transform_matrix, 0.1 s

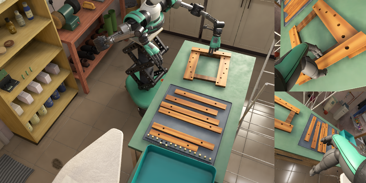R 346 -399 271, 0 0 -100, 100 0 0, 96, tips 15 -12 123, 21 106 124, 4 106 125, -13 107 122, -28 104 102. L 539 136 43, -7 21 -98, -31 93 22, 46, tips 16 -16 124, 24 -77 125, 7 -77 126, -10 -41 59, -22 -40 54. Base. Camera 1056 -1422 1449, -42 48 -77, 80 60 -6
right matrix: 0.001 1.000 -0.001 0.346 1.000 -0.001 0.000 -0.399 0.000 -0.001 -1.000 0.271; gripper: 0.096; thumb: 0.015 -0.012 0.123; index: 0.021 0.106 0.124; middle: 0.004 0.106 0.125; ring: -0.013 0.107 0.122; little: -0.028 0.104 0.102
left matrix: -0.949 -0.308 -0.067 0.539 -0.316 0.926 0.208 0.136 -0.002 0.218 -0.976 0.043; gripper: 0.046; thumb: 0.016 -0.016 0.124; index: 0.024 -0.077 0.125; middle: 0.007 -0.077 0.126; ring: -0.010 -0.041 0.059; little: -0.022 -0.040 0.054
base: 0.000 0.000 0.000

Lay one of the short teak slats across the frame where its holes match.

right matrix: 0.001 1.000 -0.001 0.346 1.000 -0.001 0.000 -0.398 0.000 -0.001 -1.000 0.271
left matrix: -0.949 -0.307 -0.066 0.537 -0.314 0.924 0.217 0.141 -0.005 0.226 -0.974 0.043; thumb: 0.015 -0.016 0.124; ring: -0.010 -0.041 0.064; little: -0.021 -0.039 0.058
